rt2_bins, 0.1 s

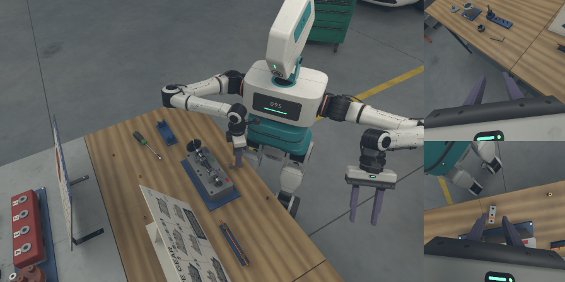R 325 -97 74, 0 2 -100, 83 56 2, 46. L 484 399 193, 54 19 -82, 20 -97 -9, 50. Base. Camera 1046 186 1025, -59 -33 -73, -44 90 -5

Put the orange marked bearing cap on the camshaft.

0 127 127 127 128 128 128 164 128 128 128 128 128 128 156 128 128 128
